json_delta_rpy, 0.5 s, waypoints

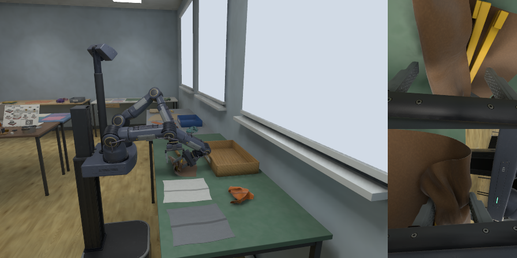R 458 -117 44, -85 14 -51, -52 0 85, 51. L 453 -32 43, 5 -29 -95, 100 1 5, 110. Base. Camera 312 -1622 688, 17 95 -25, 99 -17 0

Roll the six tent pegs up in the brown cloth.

{"right": {"position": {"x": 0.2, "y": 0.2, "z": 0.3}, "rotation": {"roll": 0.2, "pitch": 0.0, "yaw": 0.0}, "grip": 0.42}, "left": {"position": {"x": 0.5, "y": 0.5, "z": -13.0}, "rotation": {"roll": 0.1, "pitch": 0.0, "yaw": -0.1}}, "base": {"forward": 0.0, "left": -0.1, "turn_left": 0.0}}
